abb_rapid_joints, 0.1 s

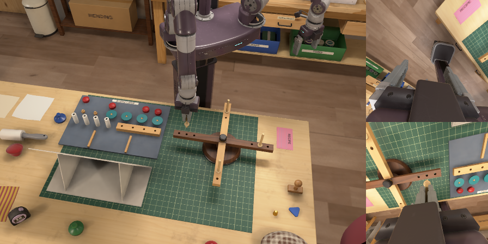R joints 17 9 56 97 -1 19 19, 346 -279 200, -1 0 -100, -58 -82 1, 9. L joints 35 16 3 136 0 25 -35, 285 345 313, 0 0 -100, 0 -100 0, 94. Torso joints 938. Base. Camera 1168 -665 1311, -57 25 -78, 42 91 -1
T_ROB_R: MoveAbsJ [17.4,9.4,55.8,96.8,-0.8,18.7,18.7], vmax, fine, tool0;
T_ROB_R: g_MoveTo 9.1;
T_ROB_L: MoveAbsJ [34.7,15.9,3.5,136.0,-0.2,24.6,-34.6], vmax, fine, tool0;
T_ROB_L: g_MoveTo 94.0;
Set_torso [937.6];
Set_base [0.0,0.0,0.0];

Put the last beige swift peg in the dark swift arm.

T_ROB_R: MoveAbsJ [17.3,11.2,56.6,95.7,0.0,16.9,18.0], vmax, fine, tool0;
T_ROB_R: g_MoveTo 0.1;
T_ROB_L: MoveAbsJ [34.8,16.0,3.5,136.0,-0.1,24.6,-34.7], vmax, fine, tool0;
Set_base [0.2,0.2,0.0];
